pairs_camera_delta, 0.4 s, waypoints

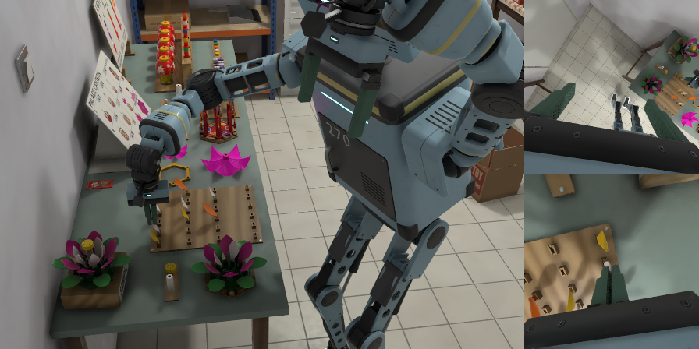R -312 129 1568, 0 81 58, -99 8 -11, 4. L 98 -93 803, -18 86 49, -52 -50 69, 110. Base. Camera 1084, 0 -81 -59

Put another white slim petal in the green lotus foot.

R: position x=+10 y=-20 z=-25 rotation rx=+0.0 ry=-1.7 rz=-1.1 grip=-4 | L: position x=+0 y=+0 z=+0 | base forward=+0 left=+0 turn_left=+0.0
